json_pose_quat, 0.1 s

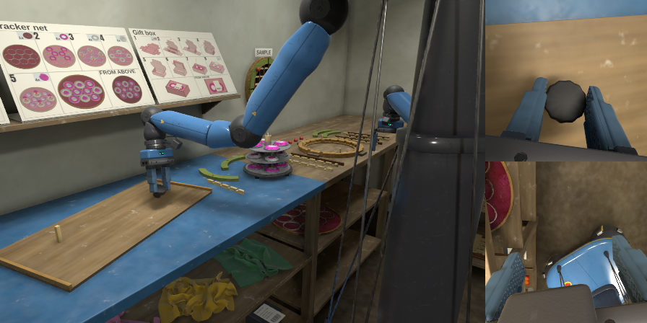R 572 -187 857, 0 0 -100, -42 -91 0, 94. L 220 676 835, -27 -8 -96, -75 64 16, 40. Base. Camera -789 405 1233, 95 1 -30, 0 -100 -1
{"right": {"position": [0.572, -0.187, 0.857], "rotation": [0.001, -0.976, 0.216, -0.001], "gripper": 0.094}, "left": {"position": [0.220, 0.676, 0.835], "rotation": [0.142, 0.422, -0.895, -0.020], "gripper": 0.040}, "base": [0.000, 0.000, 0.000]}

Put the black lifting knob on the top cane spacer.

{"left": {"position": [0.262, 0.664, 0.844], "rotation": [0.098, 0.485, -0.869, -0.008], "gripper": 0.034}}
